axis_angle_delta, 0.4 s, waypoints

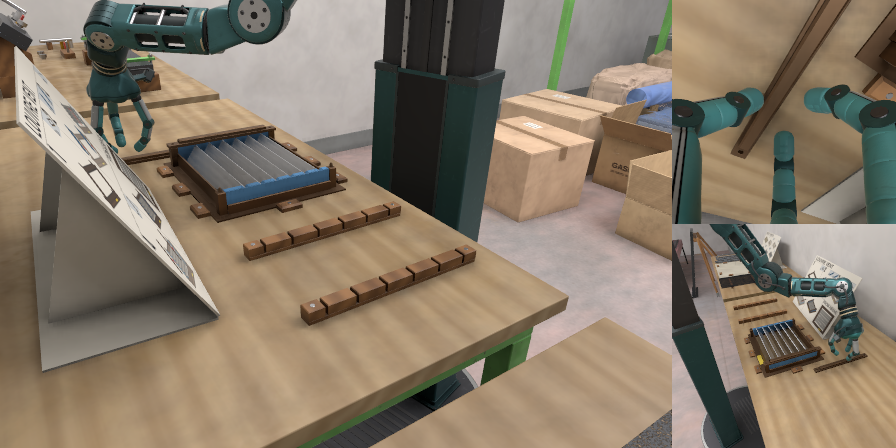R 338 -428 44, 0 0 -100, 27 96 0, 38, tips 0 -28 152, 24 14 152, -23 14 152. Base. Camera 794 558 399, -66 -59 -47, -67 74 1

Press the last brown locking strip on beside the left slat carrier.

position: 0.0 -0.1 -2.0; rotation: -0.24 -0.10 -0.96 0.3; gripper: 3.8; thumb: 0.0 0.0 0.0; index: 0.0 0.0 0.0; middle: 0.0 0.0 0.0
base: 0.0 0.0 0.0
